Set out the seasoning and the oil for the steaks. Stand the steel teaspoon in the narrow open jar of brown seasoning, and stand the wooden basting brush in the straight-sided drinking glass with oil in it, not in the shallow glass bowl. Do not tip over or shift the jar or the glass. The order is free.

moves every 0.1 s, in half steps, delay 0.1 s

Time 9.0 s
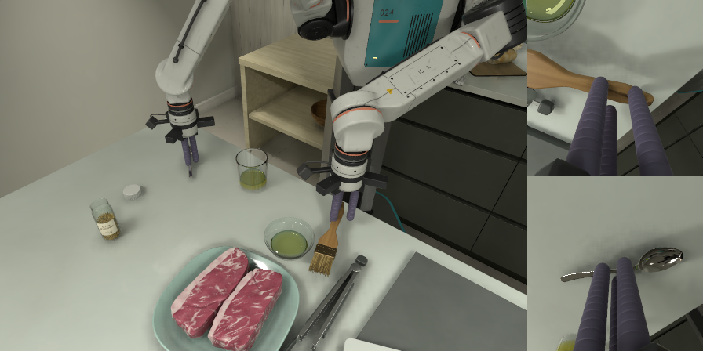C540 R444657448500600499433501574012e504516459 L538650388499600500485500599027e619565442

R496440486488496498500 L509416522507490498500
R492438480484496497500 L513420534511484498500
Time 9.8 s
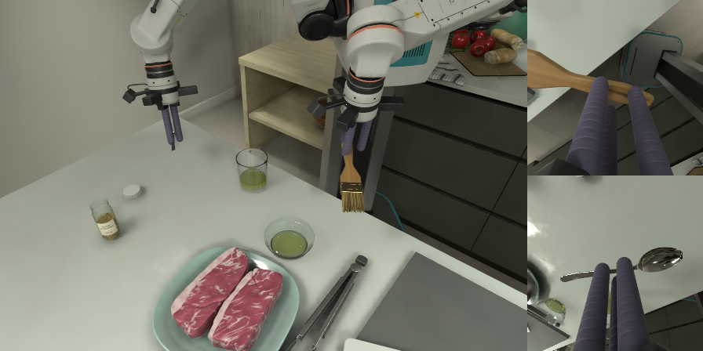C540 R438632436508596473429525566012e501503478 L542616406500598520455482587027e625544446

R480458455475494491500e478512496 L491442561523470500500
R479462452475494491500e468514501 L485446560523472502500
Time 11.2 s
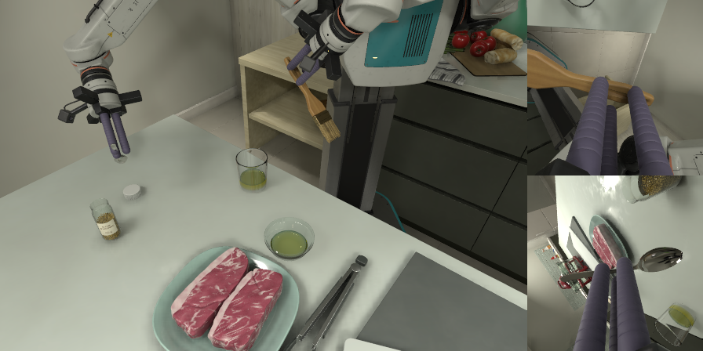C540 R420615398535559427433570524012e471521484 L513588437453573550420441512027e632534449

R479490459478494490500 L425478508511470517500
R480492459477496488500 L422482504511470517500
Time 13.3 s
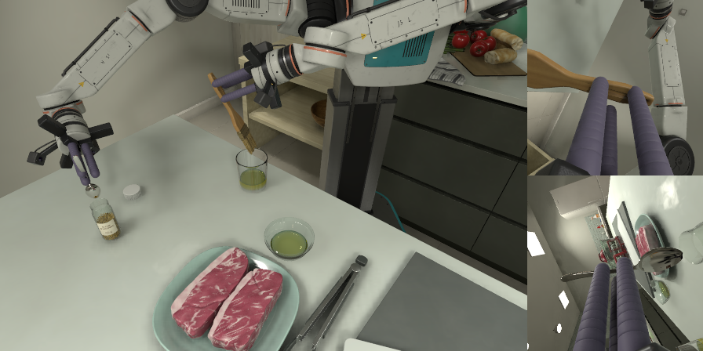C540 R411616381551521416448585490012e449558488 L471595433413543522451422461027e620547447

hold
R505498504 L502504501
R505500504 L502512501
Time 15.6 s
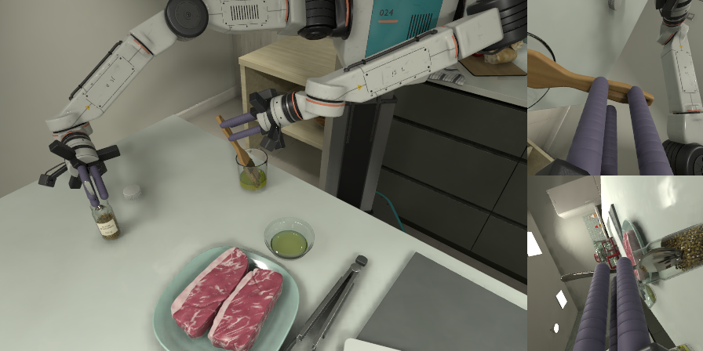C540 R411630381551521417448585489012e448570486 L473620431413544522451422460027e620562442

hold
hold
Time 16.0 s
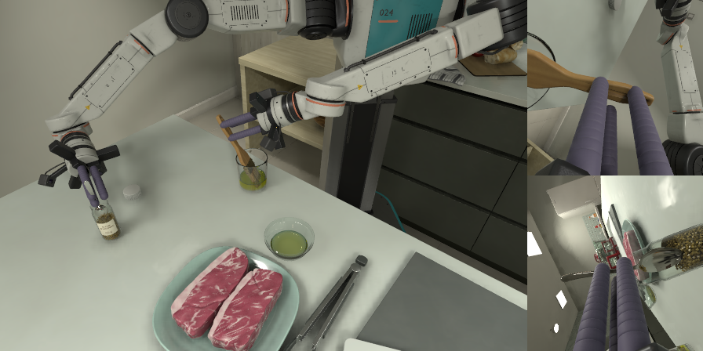C540 R410630380551521417448585489012e448570486 L473620431413544522451422460027e620562442

R507494505500500500507
L503498503500500500500
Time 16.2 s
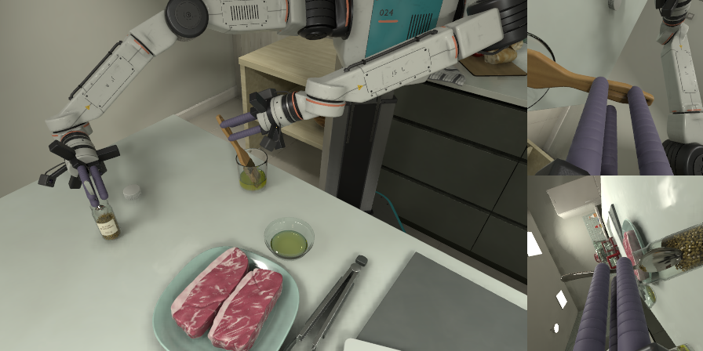C540 R411630380551521417448585489012e448570486 L473620431413544522451422461027e620563442

hold
hold
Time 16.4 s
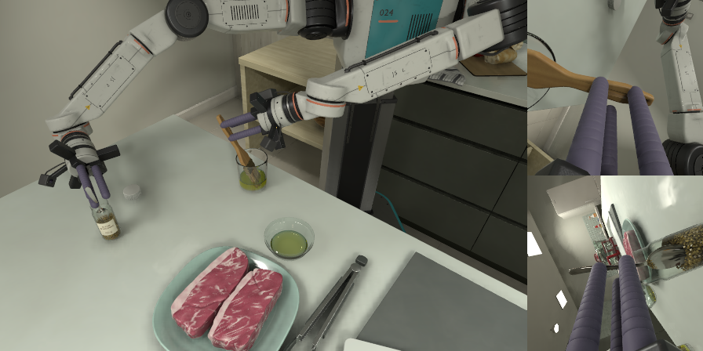C540 R411630380551521417448585489019e448569486 L473620431413544522451422461027e620563442

hold
hold
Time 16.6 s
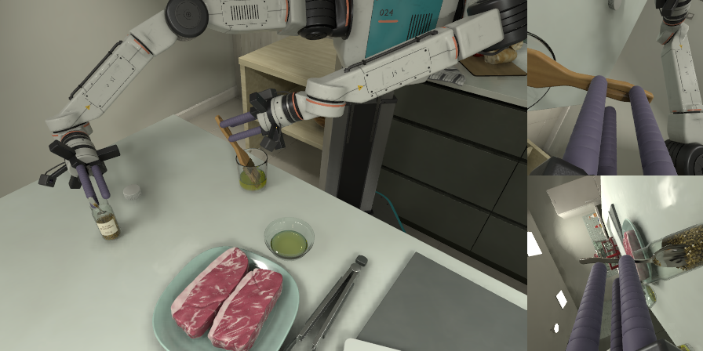C540 R411630380551521417448585489019e448570486 L473620431413544522451422460041e620563442

R504492506 L506494502
R504490508 L508492501
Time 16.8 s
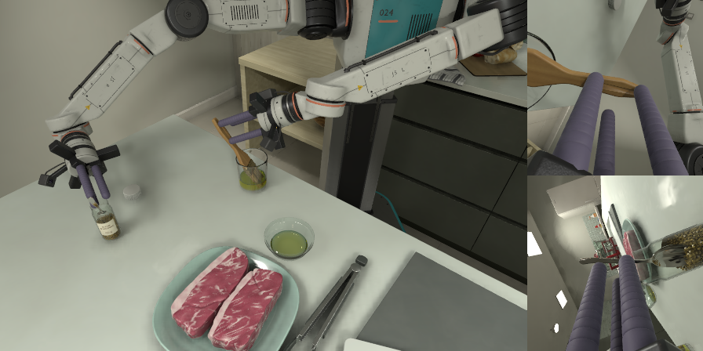C540 R411630380551521417448585489019e448570486 L473620431413544522451422460041e620563442

R498482516 L518486498
R493472527 L529480495500500500514
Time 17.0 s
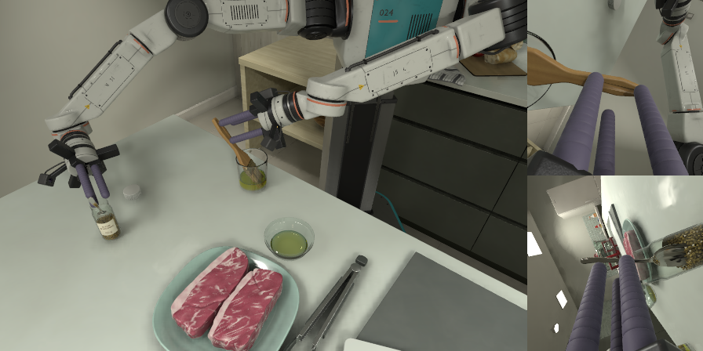C540 R410630381551521417448585489019e448569486 L474620431413544522451422460041e621562442

R486462540e497486516 L542470494
R479452548e502478513 L551460493
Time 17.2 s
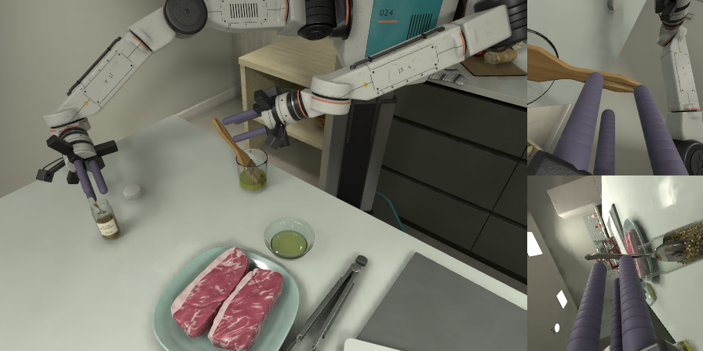C540 R409628383551521417448585489019e448568488 L476618430413544522451422460041e624560441

R477444553500500500540e502474507 L557448488500500500513
R476438557500500500540e501472509 L562438488
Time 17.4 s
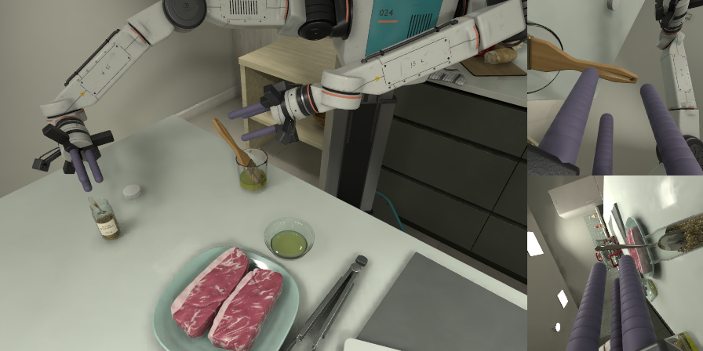C540 R406623388551521417448585489019e447564490 L482614429413544522451422460055e629557440

R478444550500500500540e498482512 L555442489
R486460535500498500536 L538458494
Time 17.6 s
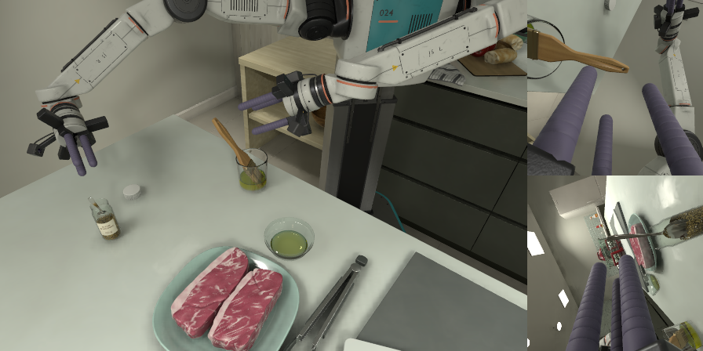C540 R402617394551521416448585490024e448560492 L489607427413544521451422460060e636551440

R495478520 L520478498
R501492509498500499500 L506492500
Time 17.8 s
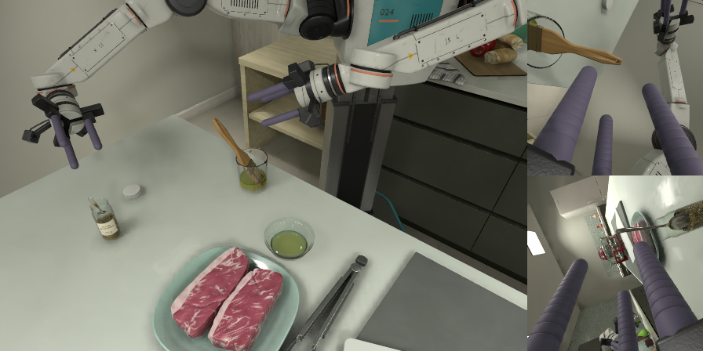C540 R401613397551522417448585490060e448558493 L493603426413544521451422460060e640548440

hold
hold
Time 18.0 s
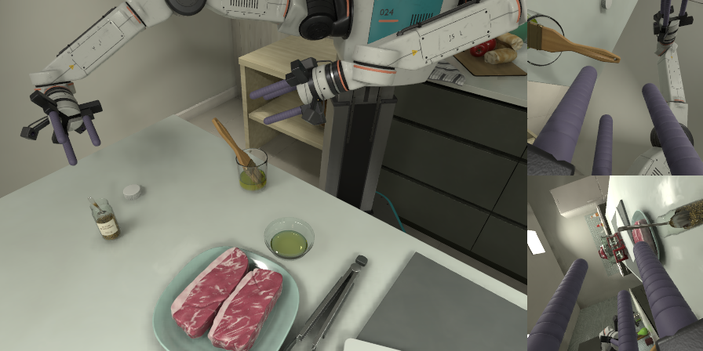C540 R400611399551521417448585490060e448557494 L494602426413544522451422460060e641547441

hold
R505494504
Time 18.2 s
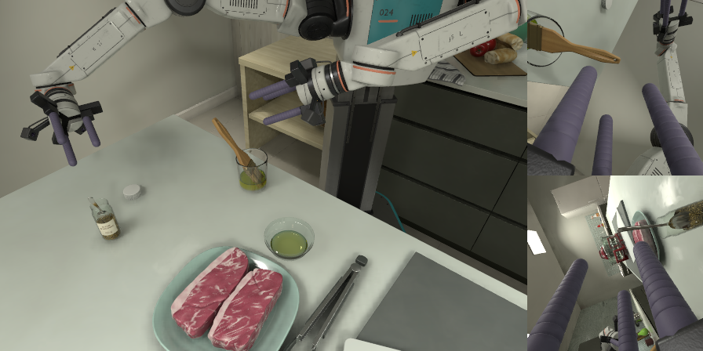C540 R400612399551521417448585489060e448557494 L494602426413544522451422460060e641547441

hold
hold
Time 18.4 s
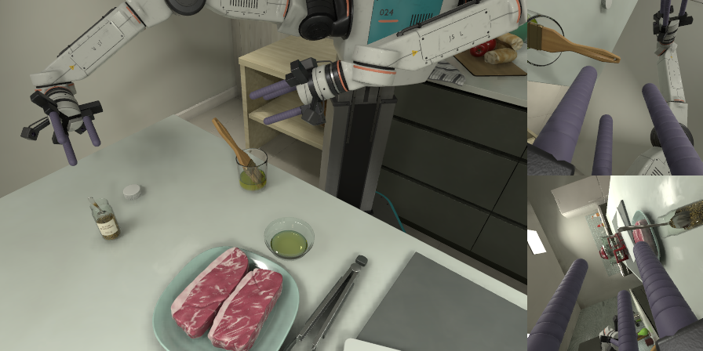C540 R400611399551521417448585489060e448557494 L494602426413544522451422460060e641547441

hold
hold
hold
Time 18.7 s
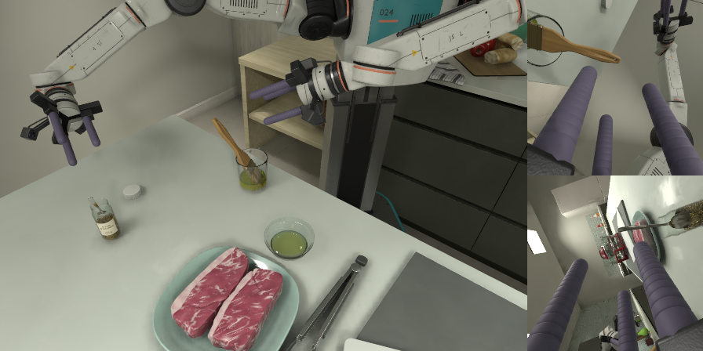C540 R400611399551521417448585489060e448558494 L494602426413544522451422460060e641547441

hold
R503496503
hold
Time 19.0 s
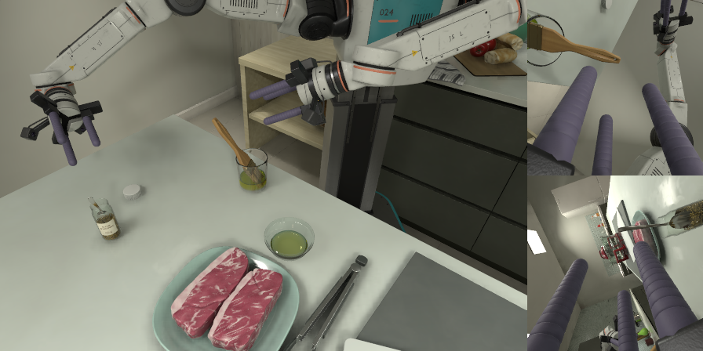C540 R400611399551521417448585489060e448558494 L494602426413544522451422460060e641547441

hold
hold
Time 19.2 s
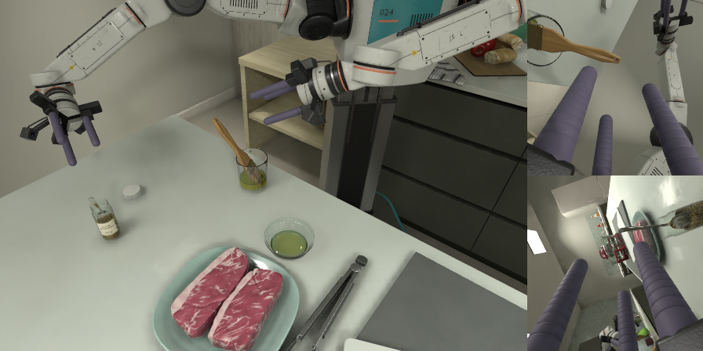C540 R399611399551521417448585489060e448558494 L494602426413544522451422460060e641547441

hold
hold
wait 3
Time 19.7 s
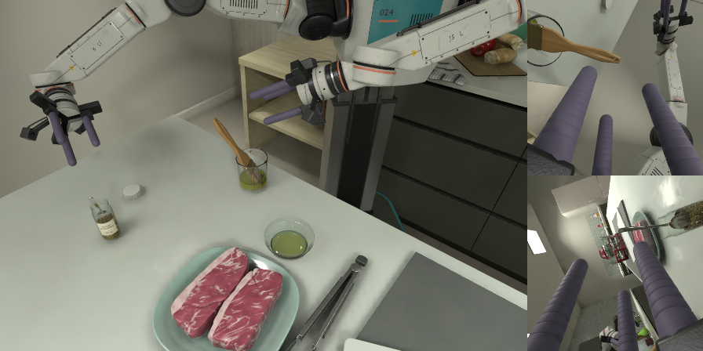C540 R399611399551521417448585489060e448558494 L494602426413544522451422460060e641547441

hold
hold
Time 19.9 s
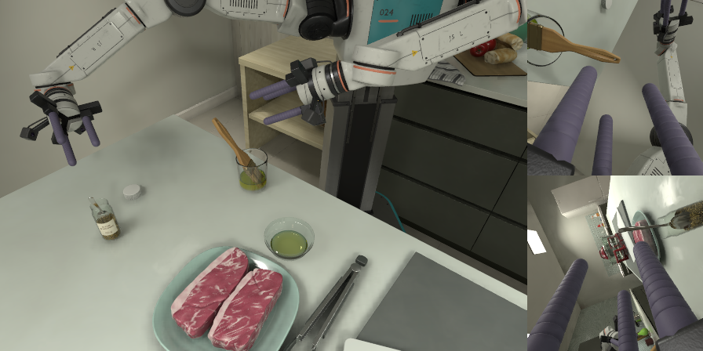C540 R399611399551521417448585489060e448558494 L494602426413544522451422460060e641547441

hold
hold
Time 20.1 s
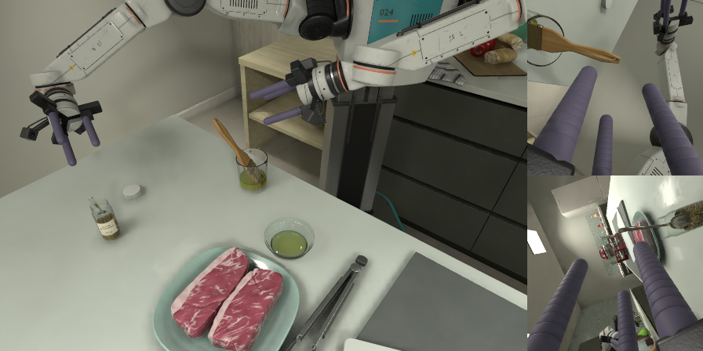C540 R399611399551521417448585489060e448558494 L494602426413544522451422460060e641547441

hold
hold
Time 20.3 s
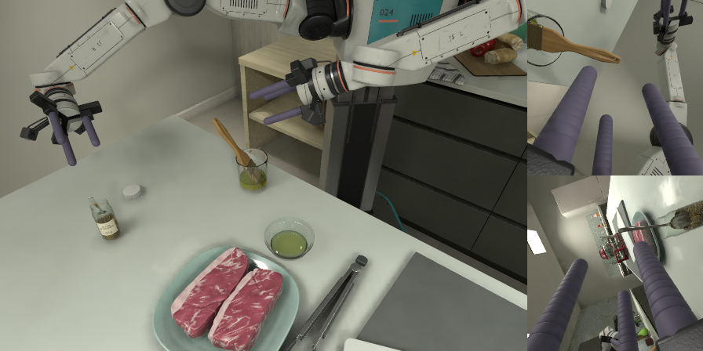C540 R399611399551521417448585489060e448558494 L494602426413544522451422460060e641547441

hold
hold
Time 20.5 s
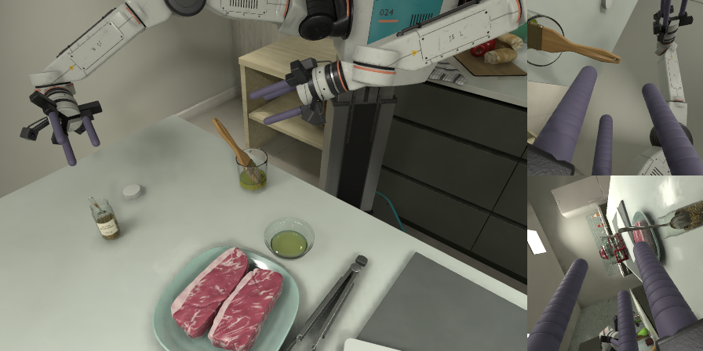C540 R399611399551521417448585489060e448558494 L494602426413544522451422460060e641547441

done
